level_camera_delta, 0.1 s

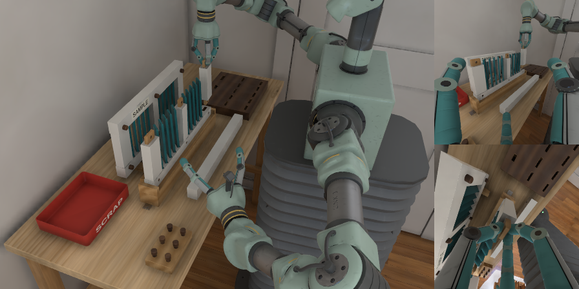R -27 606 1257, 0 100 1, 93 0 -36, 3, tips 0 -13 147, 7 5 144, -5 6 144. L -1 651 736, -31 -6 95, 83 -50 24, 142, tips 0 82 147, 71 -41 147, -71 -41 147. Base. Camera 847, 1 61 79, 100 -2 0

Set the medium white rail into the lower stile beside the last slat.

R498503484500500501506t500524485i489484490m509480489 L500500500500500500500 B500500500
